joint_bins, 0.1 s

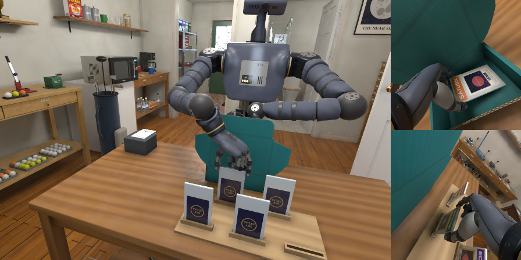R joints 62 13 -54 61 82 -77 -54, 609 -10 134, 0 0 -100, 2 100 0, 52, tips 15 1 124, 15 90 125, 6 44 72, -10 40 65, -21 39 58. L joints 69 24 -105 119 25 -87 103, 423 18 61, 0 -1 -100, -100 3 0, 52, tips 16 -1 125, 15 -90 126, 6 -45 63, -10 -42 56, -22 -41 51. Torso joints 690. Base. Camera 1193 31 477, -90 -26 -35, -28 96 3

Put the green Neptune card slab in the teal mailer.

128 128 128 128 128 128 128 97 128 129 128 128 128 128 128 128 126 128 128 127 128 128 128 125 130 126 126 124 132 128 97 128 128 128 128 128 128 128 128 128 128 128 128 128 128 128 128 128 128 128
